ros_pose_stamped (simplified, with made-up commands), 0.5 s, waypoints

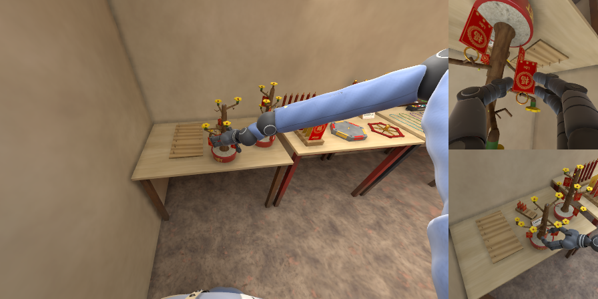R 808 64 221, 68 51 -53, -64 76 -8, 38, tips 0 -31 176, 15 28 177, -15 32 178. Base. Head 3 41. Camera 141 0 719, 75 4 -66, 5 -100 0
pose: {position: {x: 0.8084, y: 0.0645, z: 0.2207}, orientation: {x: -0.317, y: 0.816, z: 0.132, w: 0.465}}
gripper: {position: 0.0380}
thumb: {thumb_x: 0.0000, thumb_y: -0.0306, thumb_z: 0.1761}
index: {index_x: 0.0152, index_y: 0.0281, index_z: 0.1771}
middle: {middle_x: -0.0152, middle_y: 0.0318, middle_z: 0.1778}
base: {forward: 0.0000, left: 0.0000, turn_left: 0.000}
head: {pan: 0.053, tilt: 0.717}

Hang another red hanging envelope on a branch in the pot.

pose: {position: {x: 0.8239, y: 0.0753, z: 0.2187}, orientation: {x: -0.320, y: 0.824, z: 0.120, w: 0.452}}
gripper: {position: 0.0239}
thumb: {thumb_x: 0.0000, thumb_y: -0.0272, thumb_z: 0.1753}
index: {index_x: 0.0152, index_y: 0.0280, index_z: 0.1772}
middle: {middle_x: -0.0152, middle_y: 0.0277, middle_z: 0.1769}
base: {forward: 0.0001, left: 0.0002, turn_left: 0.001}
